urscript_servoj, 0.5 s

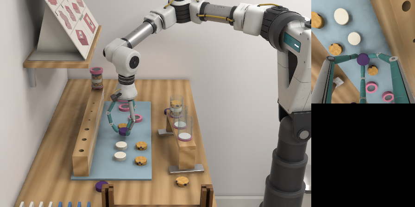R joints 94 45 -113 85 -89 69 -74, 576 -234 46, 5 -3 -100, 40 -91 5, 38, tips 0 -25 199, 22 13 199, -22 12 199. Torso joints 414. Base. Camera 684 1235 868, -14 -89 -43, -99 15 1
servoj([1.6484, 0.7891, -1.9644, 1.4829, -1.5592, 1.2120, -1.2921])
rq_move(200)
set_thumb([0.000, -0.025, 0.199])
set_index([0.022, 0.013, 0.199])
set_middle([-0.022, 0.012, 0.199])
set_torso([0.414])
set_base([0.000, 0.000, 0.0000])

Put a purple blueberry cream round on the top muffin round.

servoj([1.8525, 0.9334, -1.9558, 1.8090, -1.5201, 1.3669, -1.1399])
rq_move(206)
set_thumb([0.000, -0.023, 0.199])
set_index([0.020, 0.011, 0.198])
set_middle([-0.020, 0.011, 0.198])
set_torso([0.411])
set_base([0.000, 0.000, 0.0001])
